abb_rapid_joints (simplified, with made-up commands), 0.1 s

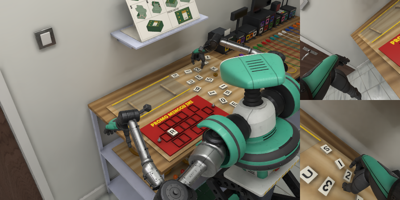R joints 98 57 -77 79 74 -63 23, 676 -340 911, 0 3 -100, 100 2 0, 34, tips 15 13 124, 15 81 125, 6 43 74, -10 40 66, -22 39 59. L joints 102 108 -70 126 90 -71 20, 420 414 982, -1 0 -100, -100 0 1, 96, tips 15 12 123, 21 -106 124, 4 -106 125, -13 -107 122, -28 -104 102. Torso joints 164. Base. Camera -387 874 1898, 62 -48 -62, -64 -77 -5
T_ROB_R: MoveAbsJ [98.1,57.2,-77.0,78.8,73.6,-63.0,22.6], v10, fine, tool0;
T_ROB_R: g_MoveTo 34.3;
T_ROB_R: Set_thumb [15.1,12.9,124.4];
T_ROB_R: Set_index [15.0,80.8,125.4];
T_ROB_R: Set_middle [6.4,43.4,73.9];
T_ROB_R: Set_ring [-10.0,40.5,66.0];
T_ROB_R: Set_little [-21.6,39.4,59.4];
T_ROB_L: MoveAbsJ [102.5,108.4,-69.8,126.4,89.7,-70.8,19.8], v10, fine, tool0;
T_ROB_L: g_MoveTo 96.0;
T_ROB_L: Set_thumb [15.1,12.0,123.1];
T_ROB_L: Set_index [21.1,-105.7,124.2];
T_ROB_L: Set_middle [4.0,-106.2,125.3];
T_ROB_L: Set_ring [-12.5,-106.9,121.6];
T_ROB_L: Set_little [-28.1,-104.4,102.2];
Set_torso [164.1];
Set_base [0.0,0.0,0.0];

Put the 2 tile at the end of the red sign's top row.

T_ROB_R: MoveAbsJ [96.9,55.6,-76.8,73.3,73.5,-60.9,18.9], v300, fine, tool0;
T_ROB_R: g_MoveTo 34.5;
T_ROB_R: Set_thumb [15.3,12.8,124.4];
T_ROB_R: Set_index [15.0,81.0,125.4];
T_ROB_R: Set_middle [6.4,43.5,74.0];
T_ROB_R: Set_ring [-10.1,40.5,65.4];
T_ROB_R: Set_little [-21.4,39.5,59.5];
